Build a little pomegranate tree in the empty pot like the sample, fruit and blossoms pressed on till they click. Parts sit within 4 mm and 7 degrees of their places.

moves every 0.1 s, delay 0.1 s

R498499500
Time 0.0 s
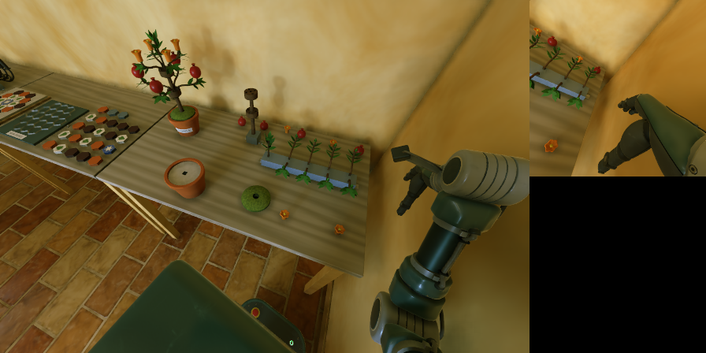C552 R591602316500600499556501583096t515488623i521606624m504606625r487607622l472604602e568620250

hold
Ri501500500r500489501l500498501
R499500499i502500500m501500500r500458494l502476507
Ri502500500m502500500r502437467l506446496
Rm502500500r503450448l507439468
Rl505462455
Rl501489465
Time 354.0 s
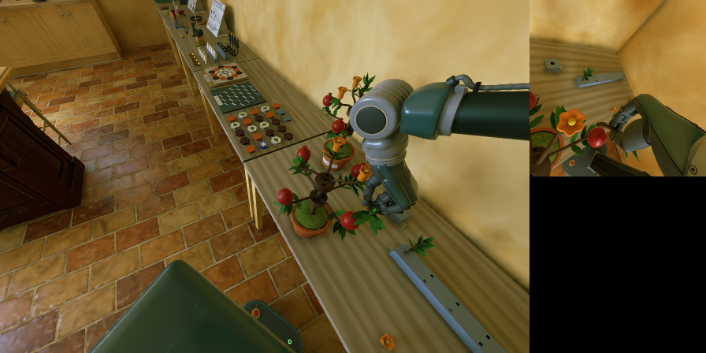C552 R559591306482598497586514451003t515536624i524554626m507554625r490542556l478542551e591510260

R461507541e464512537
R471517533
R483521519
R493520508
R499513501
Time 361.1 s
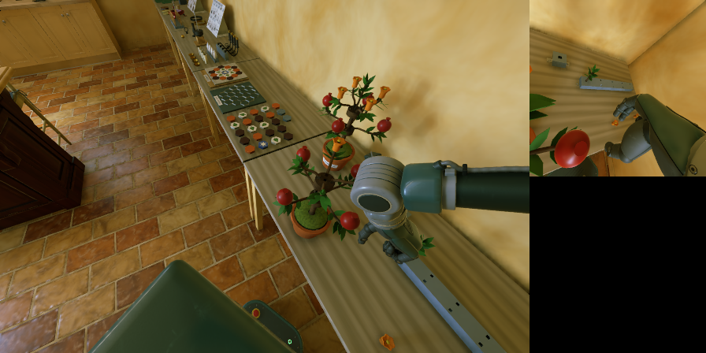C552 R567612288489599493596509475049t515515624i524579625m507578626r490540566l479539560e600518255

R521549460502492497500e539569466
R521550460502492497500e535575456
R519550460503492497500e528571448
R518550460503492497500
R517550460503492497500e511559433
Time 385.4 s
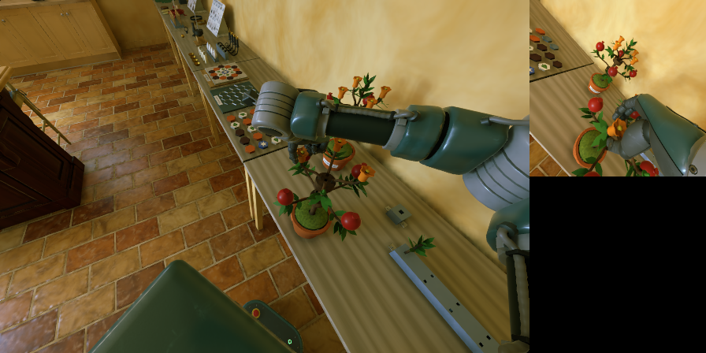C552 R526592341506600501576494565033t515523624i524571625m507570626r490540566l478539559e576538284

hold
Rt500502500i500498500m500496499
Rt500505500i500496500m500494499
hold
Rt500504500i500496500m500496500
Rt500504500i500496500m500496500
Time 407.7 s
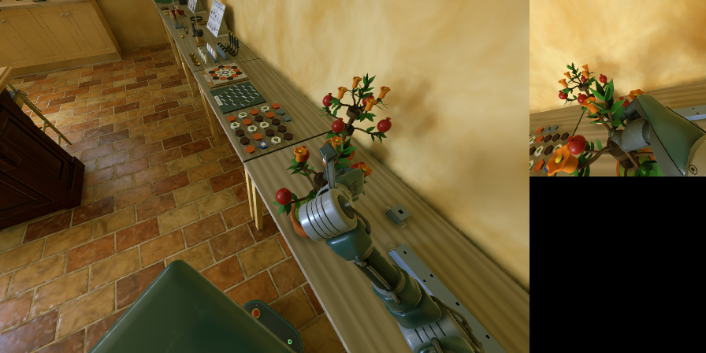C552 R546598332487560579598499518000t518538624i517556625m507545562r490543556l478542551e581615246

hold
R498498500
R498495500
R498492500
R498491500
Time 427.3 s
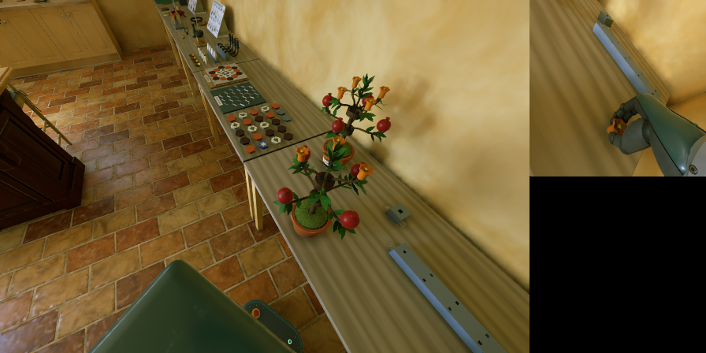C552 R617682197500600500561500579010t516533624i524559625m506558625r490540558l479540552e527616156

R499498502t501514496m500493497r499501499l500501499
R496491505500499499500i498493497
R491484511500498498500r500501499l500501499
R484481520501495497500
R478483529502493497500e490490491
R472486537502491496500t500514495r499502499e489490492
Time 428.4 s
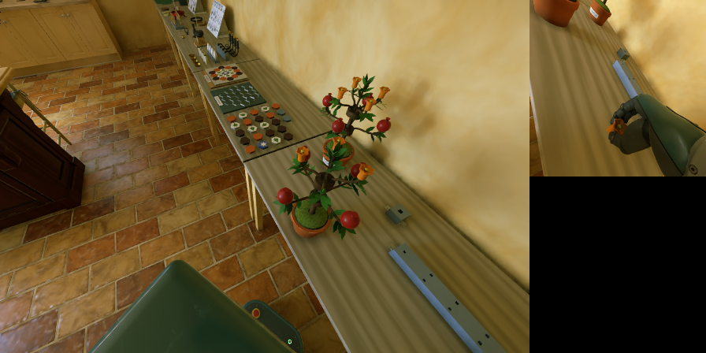C552 R599670222507600505542492590010t515534624i524558625m506557625r490543556l478542551e521611152

R481483551499484503500
R486480548498483505500
R491477544497482507500
R492475540497481507500
R492471536497481506500e556510520
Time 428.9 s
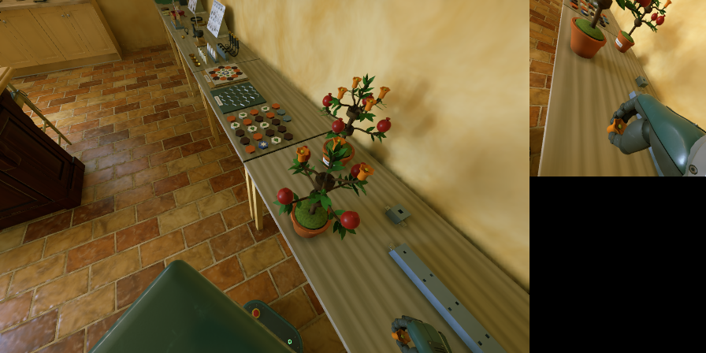C552 R590662246500600505516495599009t515534624i524558625m506557625r490543556l478542551e537617157

R490469533497481504500
R488467530498481503500
R486467528499481502500
R484466526501481501500
R482465525501481501500
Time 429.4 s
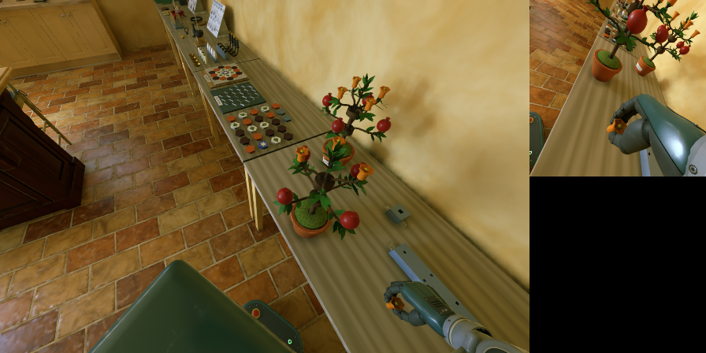C552 R584646262493600498483500599009t515534624i524558625m506557625r490543556l478542551e563620168

R481465523502480501500
R481465523502480501500e532499534
R480465522503481501500
R479464521503481501500
R478464520504481501500
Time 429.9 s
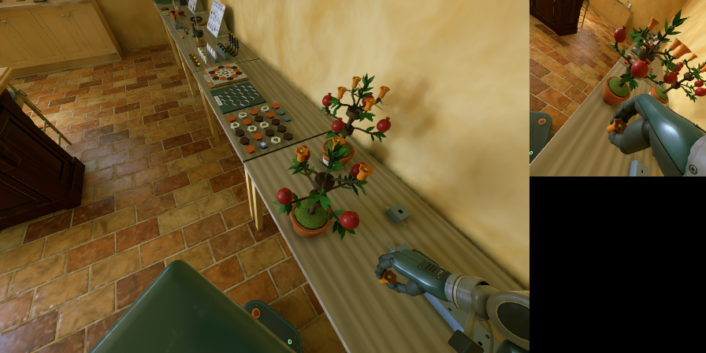C552 R576629274492600499451497587009t515534624i524558625m506557625r490543556l478542551e581619185

R478464520504481501500
R477463521504481501500e525489545
R477462521503481500500e527482545
R475462522503481499500e528476547
R473463523503481498500e523474551
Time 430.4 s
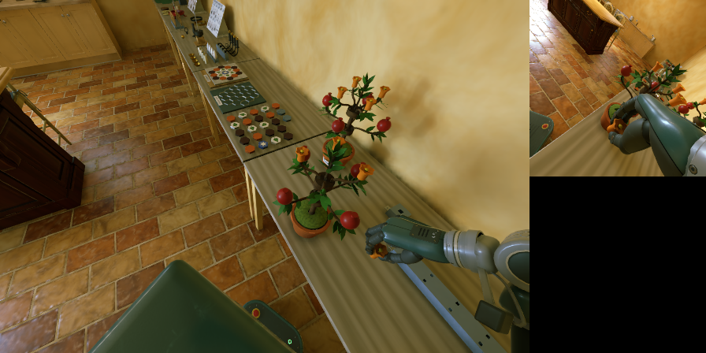C552 R565610284492600502425492566009t515534624i524558625m506557625r490543556l478542551e594614207

R471466527503481498500e519472555
R470468530502481497500e512471559
R470471533502481497500t500515495e507468559
R470472533502481498500e501467556
R472476532501482498500e497469550
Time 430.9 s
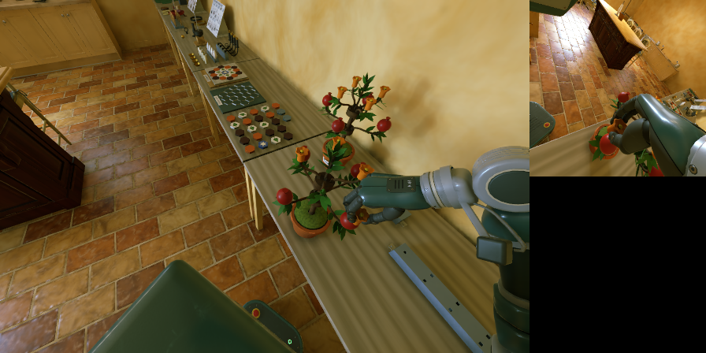C552 R551593298495600503407494537009t515534624i524558625m506557625r490543556l478542551e602599235

R474481529501484498500e495470543
R477488525502486499500e492478534
R481494520502489499500
R487502514501492500500
R491508509501495500500
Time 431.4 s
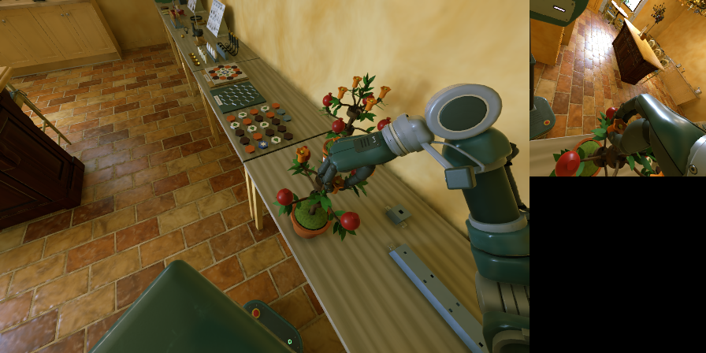C552 R540585312497600504401496510009t515534624i524558625m506557625r490543556l478542551e599586256

R495507504
hold
hold
Rt500515495i498491497m500492496
hold
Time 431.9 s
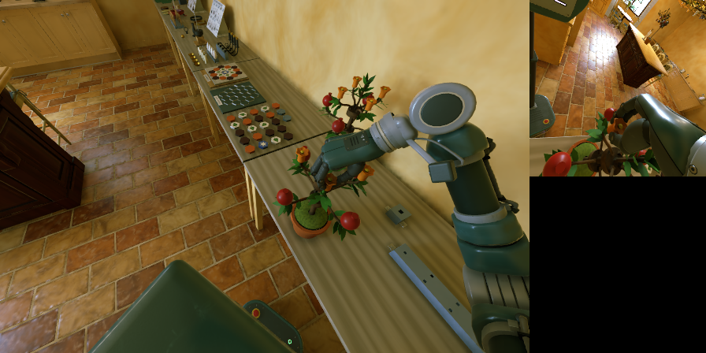C552 R538588315497600505400496506011t515533624i524560625m506558625r490543556l478542551e597587258

R498500499
R497500498
hold
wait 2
R497503500502500500500
R497505500505500501500
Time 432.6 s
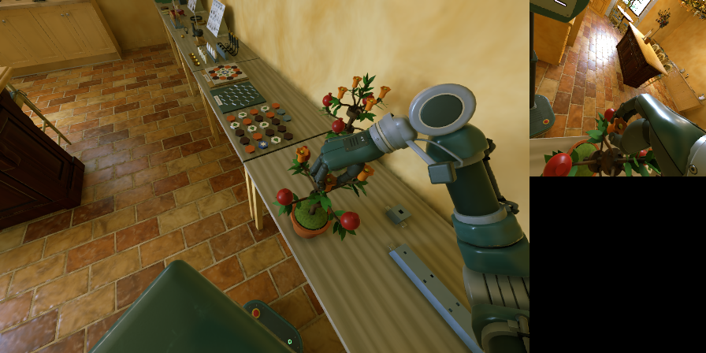C552 R538588314497600505400496506011t515533624i524560625m506558625r490543556l478542551e597587258

R497505499
R498504499
R498504500
R498505501
R498505500
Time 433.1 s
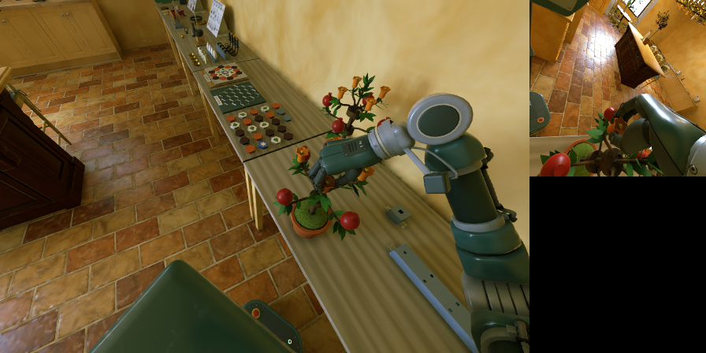C552 R537590314496599509400495506012t515533624i524560625m506558625r490543556l478542551e597590256

R498505500
hold
hold
hold
hold
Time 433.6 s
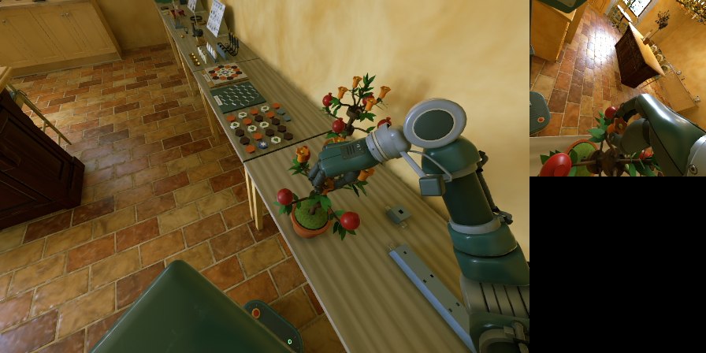C552 R537592315496599509400495506012t515533624i524560625m506558625r490543556l478542551e597591255

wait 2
R498503499
R498506499
R498508500
R499507500t501515495i498490497
R499508500
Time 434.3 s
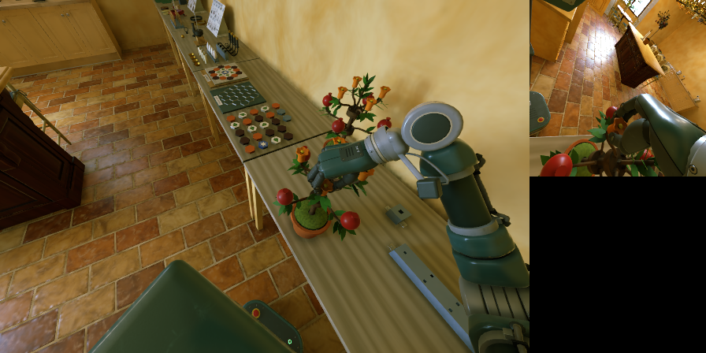C552 R537593315496599509400495506011t515533624i524560625m506558625r490543556l478542551e597591255

R499507500
R499506501
hold
R499501501
R499498500
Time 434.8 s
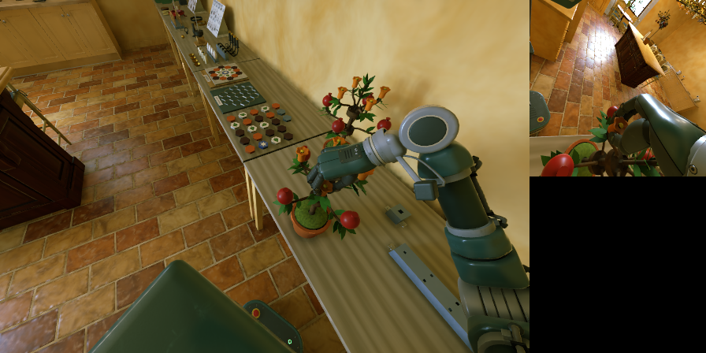C552 R537595315496599510400495506010t515533624i524559625m506558625r490543556l478542551e597592255

R499498500
hold
hold
hold
hold
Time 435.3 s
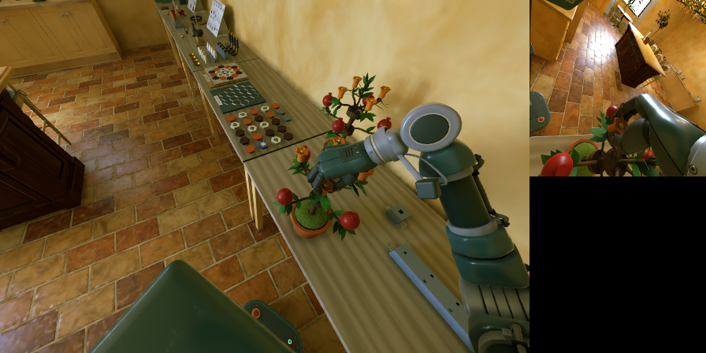C552 R537594315496599509400495506011t515533624i524559625m506558625r490543556l478542551e597591254

hold
hold
Rt500508498i498494498m500496498
Rt500501500i500499500m500499500
Rt500499500i500501500m500501500
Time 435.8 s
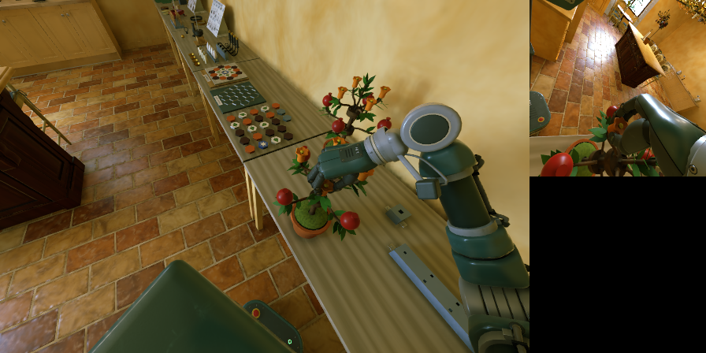C552 R537594315496599509400495506011t515533624i524559625m506558625r490543556l478542551e597592254

Rt500499500i500502500m500502500
Rt500499500i500502500m500502500
Rt500498500i500503500m500503500
Rt500492500i500509500m500511500r500499502l500499501
Rt500486500i500513500m500515500r500498506l501498505
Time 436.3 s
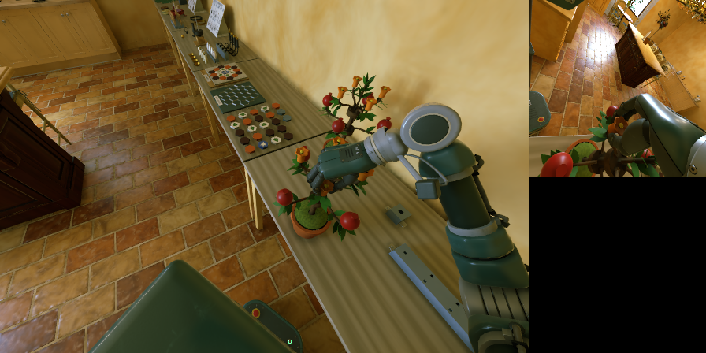C552 R537594315496599509400495506017t515530624i524563626m506561625r490543556l478542551e597592254

Rt500483500i500516500m500518500r500499504l500499504
Rt500489500r501497504l501498504
Ri499506500r501498504l501499504
Rl501500504
Rr500500502
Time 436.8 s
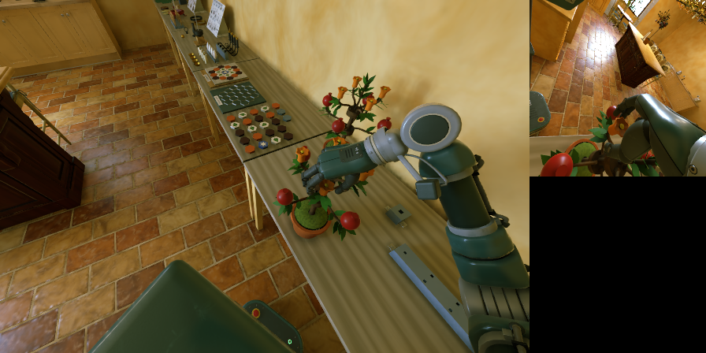C552 R537594315496599509400495506053t515513624i524581626m506581625r490539562l479539557e597592254

Rr499500502
R498496499l500500501
R499488499r500501501
R501479498m501500500r500501501
R504472497
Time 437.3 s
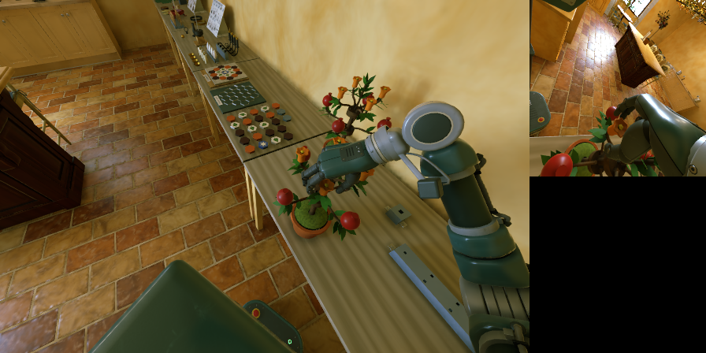C552 R537592314496599509400495506054t515512624i523581626m506582625r490539565l479539560e597591255

R512470495499501500500
R526472494498503500500e517477493
R540481493496505500500e524476481
R550492493495506500500e524482474
R554504494494507500500e519491473
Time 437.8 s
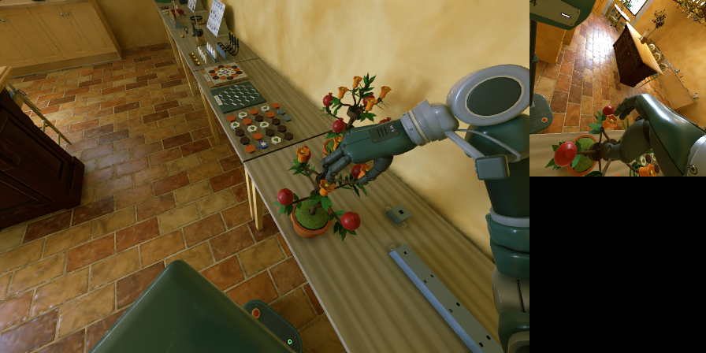C552 R545580312496600508400495508054t515512624i523581626m507582625r490540566l479539560e604581253

R553511496493508500500e518490471
R552516497493509500500e516490472
R550519497493509500500e512495475
R549523496493509501500e507502480
R548526496493508501500e505502484
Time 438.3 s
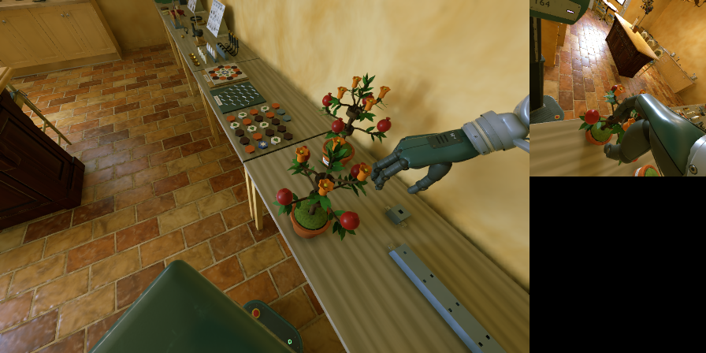C552 R575585309495600496403496524054t515512624i523581626m507582625r490540566l479539560e612576240

R546527496494508501500
R542526495494507500500
R535523496495506500500
R527519497497504500500
R518514498498503500500
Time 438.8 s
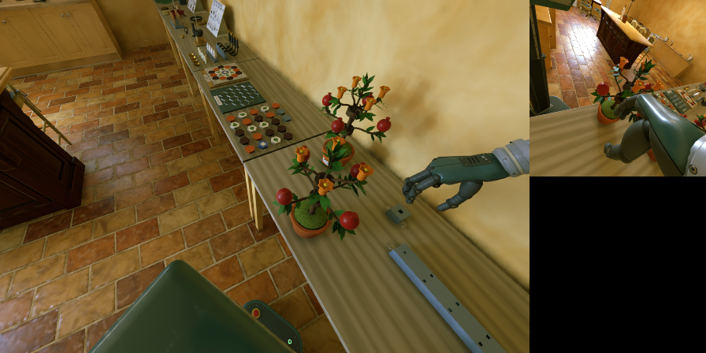C552 R597598307491599486407497537054t515512624i523581626m507582625r490540566l479539560e613578233

R508507498
hold
hold
hold
hold
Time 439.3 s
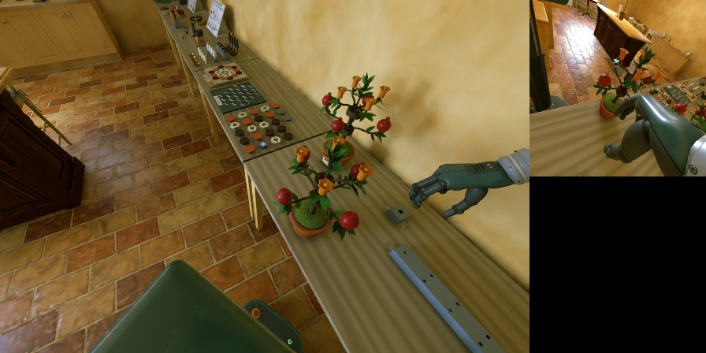C552 R603601306490598485408497539054t515512624i523581626m507582625r490540566l479539560e613578233

hold
hold
hold
hold
hold
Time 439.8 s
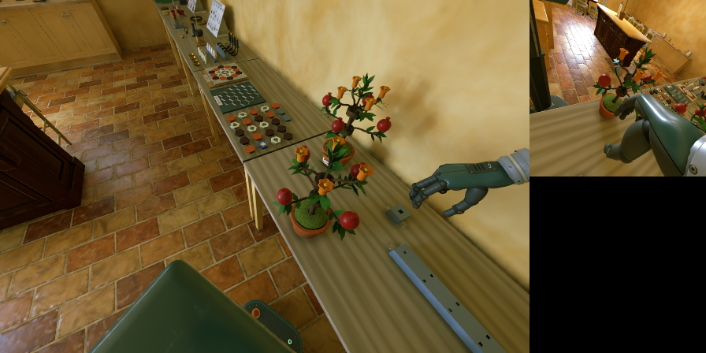C552 R603601306491598485408497539054t515512624i523581626m507582625r490540566l479539560e613578233

hold
hold
hold
hold
hold
